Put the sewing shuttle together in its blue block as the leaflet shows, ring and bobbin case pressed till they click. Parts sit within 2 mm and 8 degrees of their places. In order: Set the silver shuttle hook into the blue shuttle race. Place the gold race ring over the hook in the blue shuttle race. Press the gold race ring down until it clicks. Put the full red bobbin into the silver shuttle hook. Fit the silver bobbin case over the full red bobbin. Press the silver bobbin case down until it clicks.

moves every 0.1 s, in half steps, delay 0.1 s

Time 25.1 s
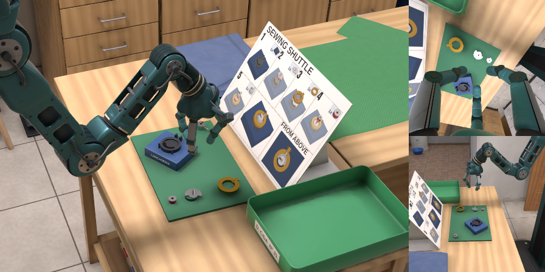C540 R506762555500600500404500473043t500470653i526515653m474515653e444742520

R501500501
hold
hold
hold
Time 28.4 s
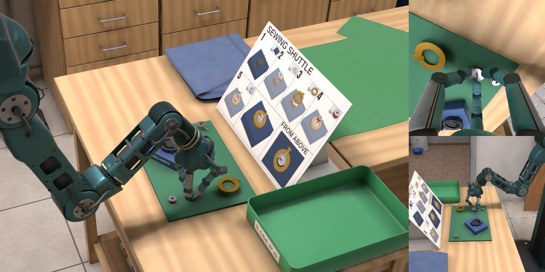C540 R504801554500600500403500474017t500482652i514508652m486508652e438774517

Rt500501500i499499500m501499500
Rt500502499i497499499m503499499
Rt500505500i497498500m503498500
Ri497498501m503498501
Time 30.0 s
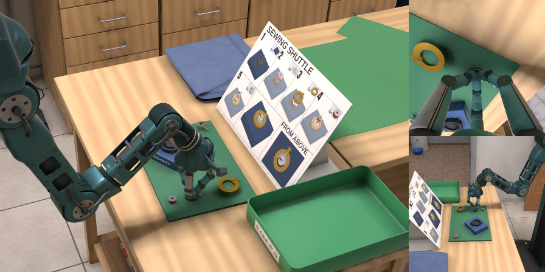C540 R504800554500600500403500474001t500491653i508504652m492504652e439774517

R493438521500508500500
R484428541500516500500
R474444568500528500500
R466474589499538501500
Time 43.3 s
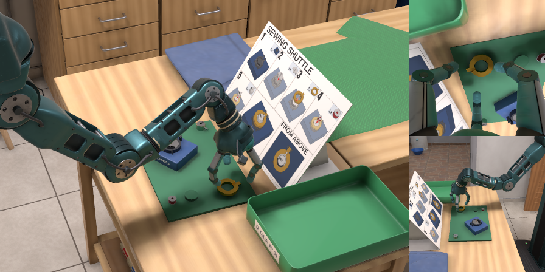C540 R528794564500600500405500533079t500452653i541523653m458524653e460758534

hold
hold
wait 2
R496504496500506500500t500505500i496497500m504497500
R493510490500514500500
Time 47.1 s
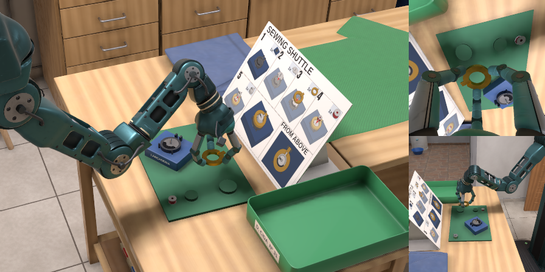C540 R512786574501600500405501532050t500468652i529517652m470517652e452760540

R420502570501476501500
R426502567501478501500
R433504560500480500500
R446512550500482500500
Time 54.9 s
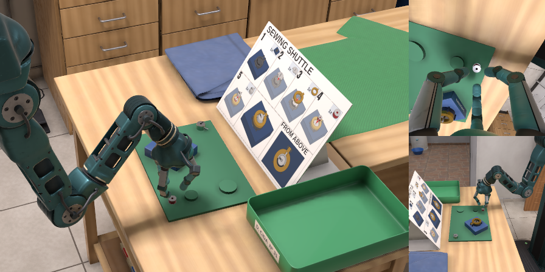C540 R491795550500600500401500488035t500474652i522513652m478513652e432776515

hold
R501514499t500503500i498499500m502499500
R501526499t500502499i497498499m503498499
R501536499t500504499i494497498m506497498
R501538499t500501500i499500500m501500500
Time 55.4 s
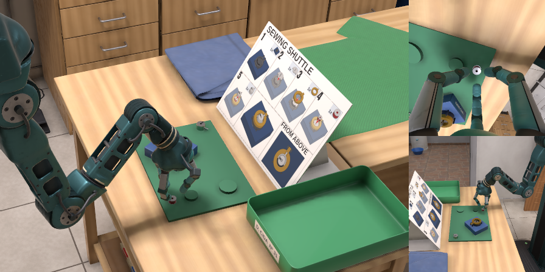C540 R492798550500600500401500488031t500476652i521512652m479512652e430776513

R501532499t500503500i497498499m503498499
R500520500t500500501i501501501m499501501
Rt500501500i498499500m502499500
Rt500499500i501501501m499501501
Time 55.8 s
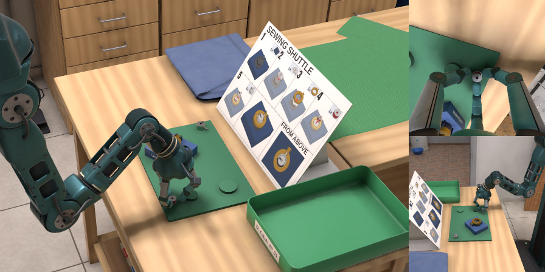C540 R492804550500600500401500488027t500478652i519511651m481511652e428777512

R500500500
Rt500504501i497498501m503498501
hold
Rt500504500m504497500
Rt500506500i495497500m505497500
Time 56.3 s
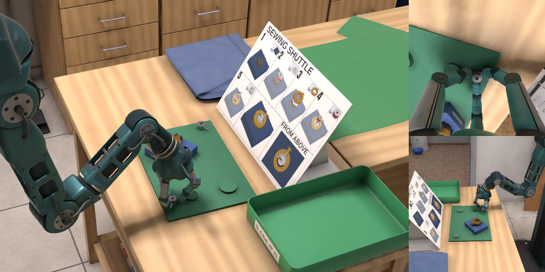C540 R492804550500600500401500488021t500481653i516509653m484510653e428777511

Rt500506500i495497500m505497500
Rt500503500i495497500m503499500
Rt500503498i495497497m505497497
Rt500504496i493496495m507496495
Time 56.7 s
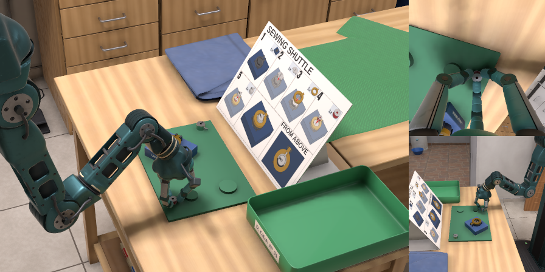C540 R492804550500600500401500488016t500483654i514508654m486508654e428777512

Rt500505497
Ri494497497m506497497
hold
hold
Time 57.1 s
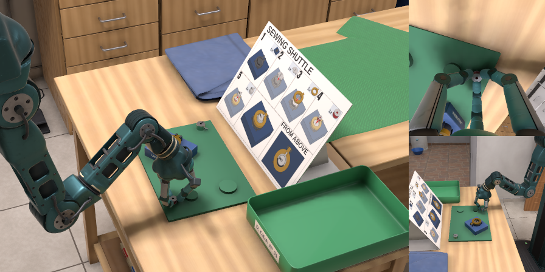C540 R492804550500600500401500488016t500483652i514508653m486508652e428777511

R500484500
R500462503
R500432514500498500500
R498416530500494500500
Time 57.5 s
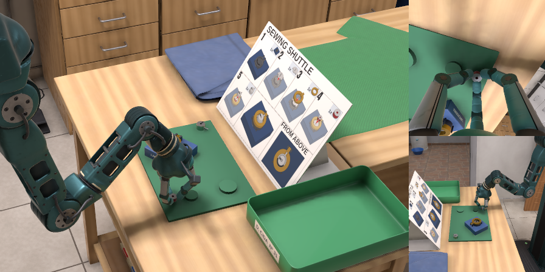C540 R492799550500600500401500488016t500483652i514508653m486508652e431776514

R496428562500490500500
R493456590499488501500
R491480609499486501500
R491492614501486501500
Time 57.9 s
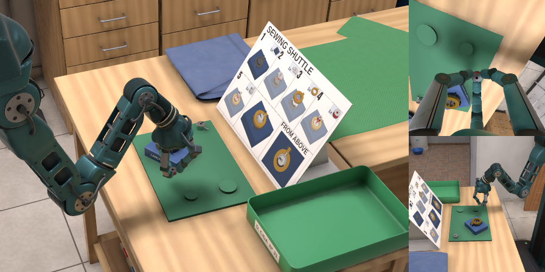C540 R491786564500600499402500481016t500483652i514508653m486508652e439771527

R493498610501488501500
R493500602501492501500
R493504585501494499500
R495506566501496499500
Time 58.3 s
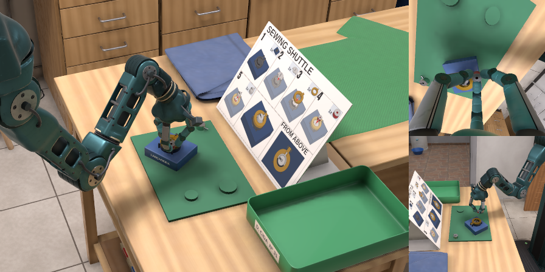C540 R489786586499600499404499473016t500483652i514508653m486508652e441765539

R498508544
R500508525
R498506510
hold
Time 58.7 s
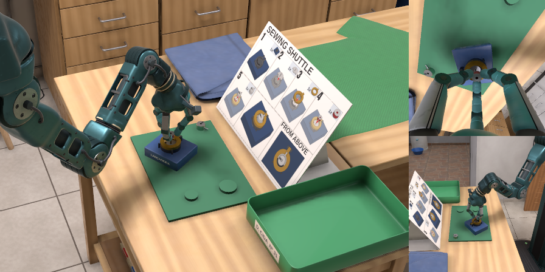C540 R488788594500600499404500472016t500483652i514508653m486508652e441764542

hold
hold
hold
R500504500
R501508501
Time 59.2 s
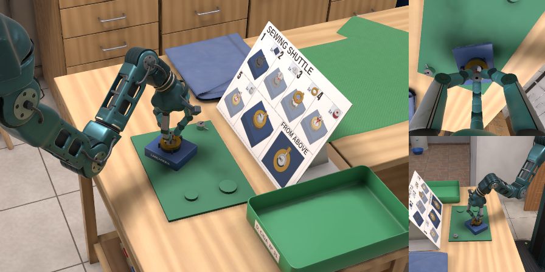C540 R488788594500600500404500472016t500483652i514508653m486508652e441764542

R500512500
R500514500
R500514500
R500512500
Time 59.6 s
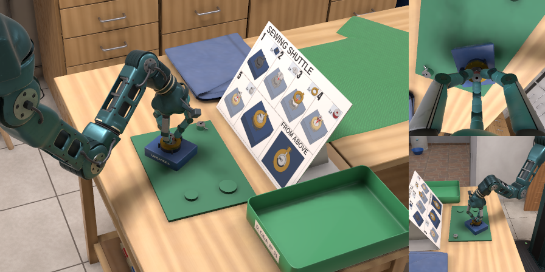C540 R489791595500600500404500472016t500483652i514508653m486508652e440764541

R501508499
hold
hold
hold
Rt500502499i497498499m503498499
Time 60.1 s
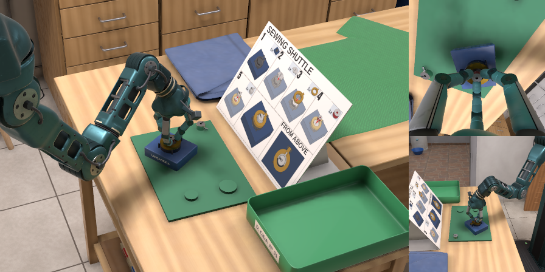C540 R489792594500600500404500472016t500483652i514508653m486508652e440765540

R500502500t500499500i499500500m501500500
Ri501500500m499500500
Rt500498500i501501500m499501500
Rt500498500i502501500m498501500
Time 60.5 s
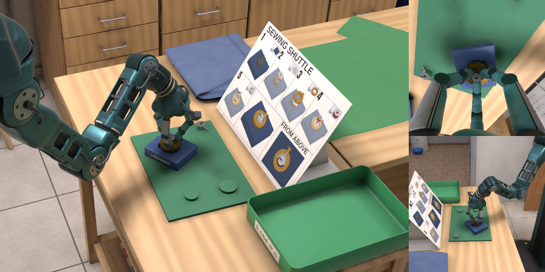C540 R489792594500600500404500472018t500482653i515509653m485509653e440765540

R500498500t500497500i503502500m497502500
R500484500500498500500t500495500i507504500m494504500
R504468507t500496500i506503500
R524468536500494500500t500498500i503502500m497502500
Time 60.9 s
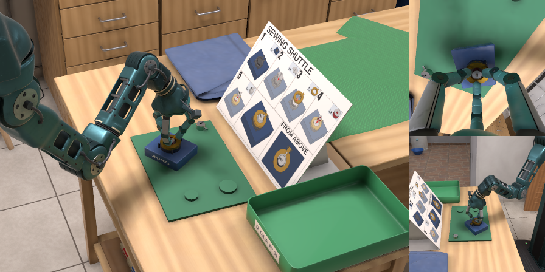C540 R489789595500600500404500471029t500477653i520511653m481511653e441764542

R546478567500488500500t500499500i501501500m498501500
R560490587500484500500t500494500i505503500m495503500
R564498591500482500500
R561504586501484499500
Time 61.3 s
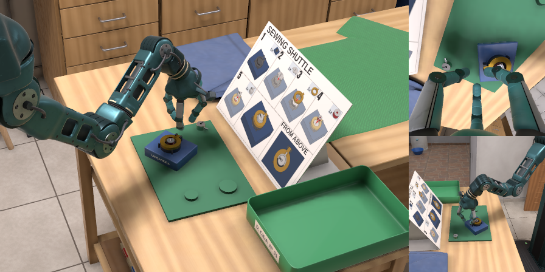C540 R500786611499600499408499462038t500472653i524514653m476514653e449752553

R554512579501486499500
R542526560504490499500
R528536540504492499500
R514536517
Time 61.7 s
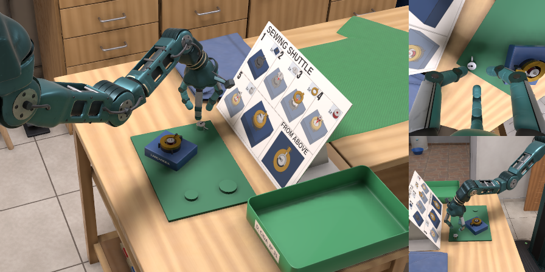C540 R508791623499600499411499454042t500471653i526515653m475515653e456739561

R504526507
R501514501
hold
R500500500
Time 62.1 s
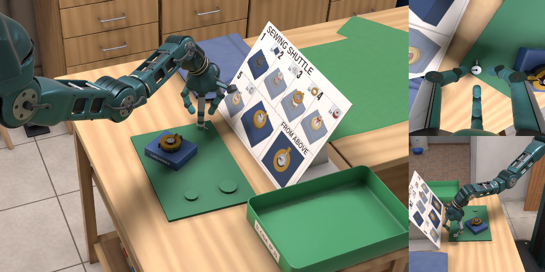C540 R509794624500600500411500454042t500471653i526515653m475515653e456738562

hold
hold
hold
R500510500500508500500t500501500i498499500m501499500
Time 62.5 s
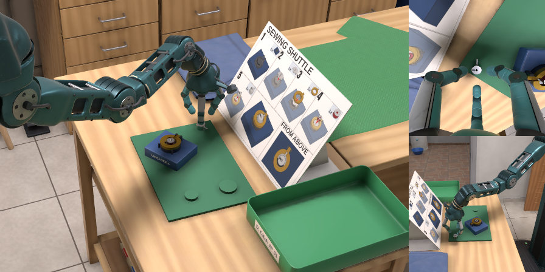C540 R509795624500600500411500454042t500471653i526515653m475515653e456738561

R500522500500514500500t500505499i494497498m506497498
R499534501500516500500t500503500i498499500m502499500
R499538501500512500500t500502499i497498499m503498499
R500532500t500504498i494497498m506497498
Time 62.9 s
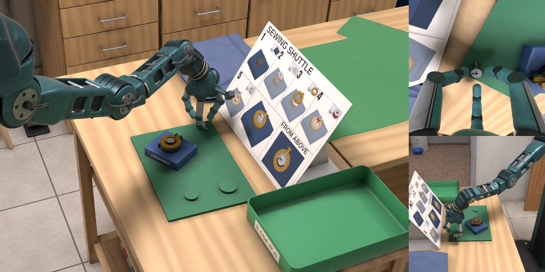C540 R509801624500600500407500463035t500474652i523513652m478513652e456736563

R500520500500502500500t500501500i499499500m501499500
R500510500t500504499i496498498m504498498
Rt500504500i497498499m503498499
Rt500499501i502501501m497501501
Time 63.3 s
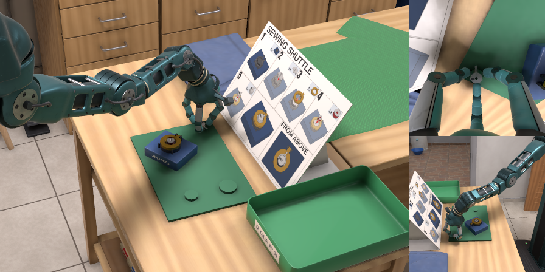C540 R509803624500600500407500463026t500478651i518511650m482510650e456735564

Rt500499501i502501502m498501502
Rt500502501i499500502m500500502
hold
Rt500504500i496498500m504498500
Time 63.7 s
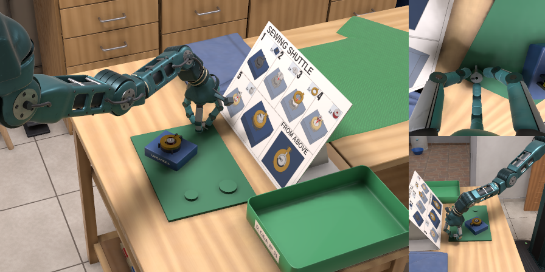C540 R509803624500600500407500463026t500479652i519511652m481511652e456735564

Rt500505500i496497500m504498500
Ri496497500m504498500
Rt500502499i497498498m503498498
Rt500504497i493496496m507496496
hold
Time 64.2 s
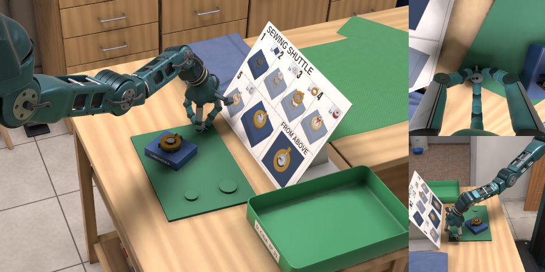C540 R509803624500600500407500463022t500481652i517510652m483510652e456735564

Rt500505498
hold
hold
R500484500
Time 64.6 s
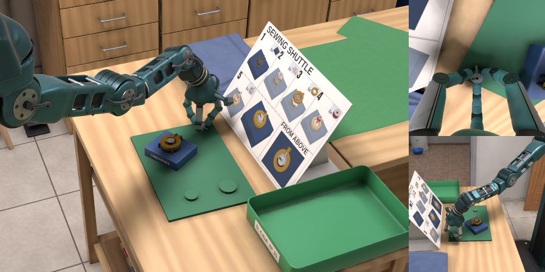C540 R509803624500600500407500463021t500482652i516509652m483510652e456735564

R500462500500502500500
R500434497500514500500
R496418493500530500500
R492428489501556499500
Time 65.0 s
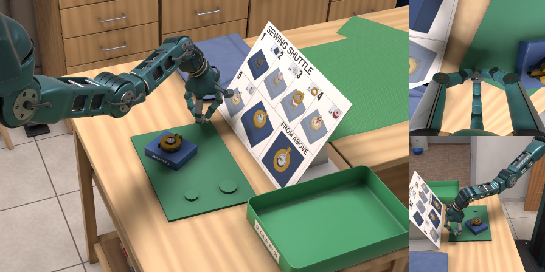C540 R509792624500600501404500473021t500482652i516509652m483510652e456736563

R487456484506578497500
R489478486517592495500
R493486490527594490500
R496490493537592489500
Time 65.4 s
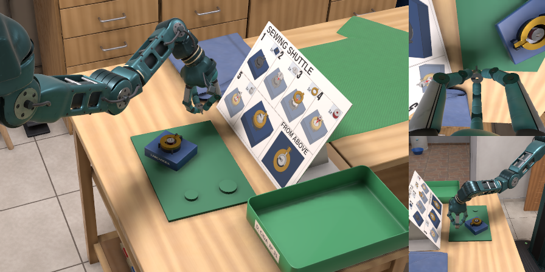C540 R507785621509599513408503540021t500482652i516509652m483510652e453737565

R497490494543588489500
R499492493550586494500
R500490494557582498500
R499490493561580505500
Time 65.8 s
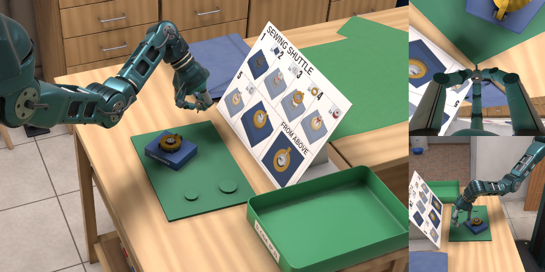C540 R507783621526590535441486580021t500482652i516509652m483510652e449745560

R499492493562576509500
R497492491565572515500
R496492490568570521500
R493492487569568531500
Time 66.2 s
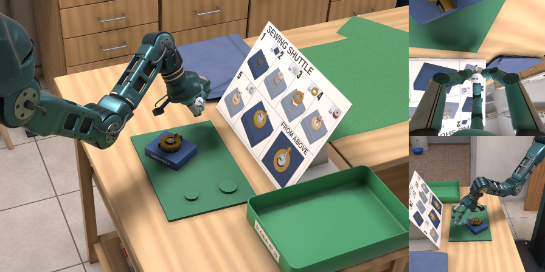C540 R507781620542572555489444582021t500482652i516509652m483510652e447754551

R492494486567564538500
R492496483562562546500
R490498481557560553500
R488500479550558560500
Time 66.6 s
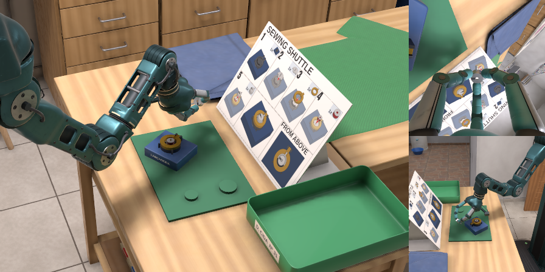C540 R505779617550560563542420543021t500482652i516509652m483510652e447761542

R485502476543558564500
R483502474530560568500
R483504474522560571500
R482506473513560571500
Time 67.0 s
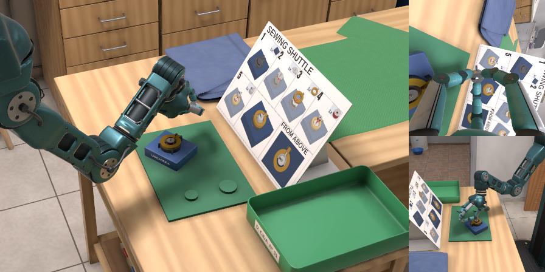C540 R501780612546568557583445498021t500482652i516509652m483510652e449763537

R481510471506562569500
R479508470501566566500
R478508469496570565500
R478508469491574559500
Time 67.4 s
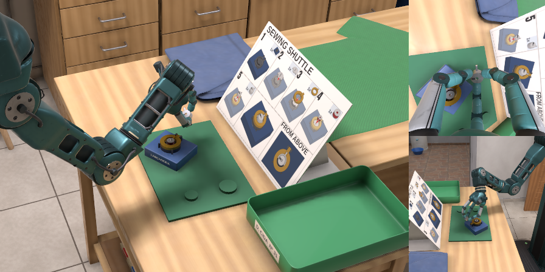C540 R496783604530588537586492450021t500482652i516509652m483510652e452763535

R476510470488574554500
R476510470485572548500
R479512470481566541500
R481512474475552535500
